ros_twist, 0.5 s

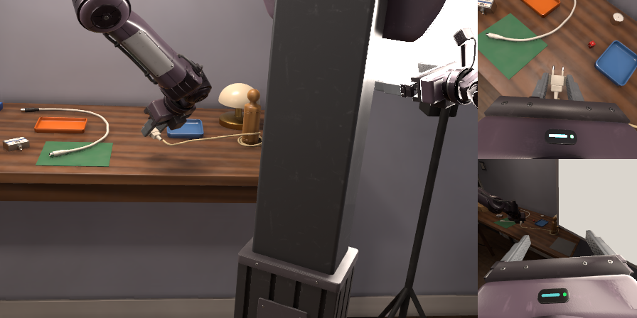R 291 -50 319, 54 83 -16, 84 -51 19, 110. L 320 530 73, 25 64 -73, 94 -35 1, 34. Base. Camera -941 -231 635, 85 35 -39, 41 -91 7

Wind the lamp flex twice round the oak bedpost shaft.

right_twist: {linear: {x: 0.000, y: -0.001, z: 0.000}, angular: {x: 0.00, y: 0.00, z: 0.00}}
right_gripper: {position: 0.110}
left_twist: {linear: {x: -0.020, y: 0.114, z: -0.041}, angular: {x: -0.23, y: 0.05, z: 0.65}}
left_gripper: {position: 0.018}
cmd_vel: {linear: {x: 0.000, y: 0.000}, angular: {z: 0.000}}
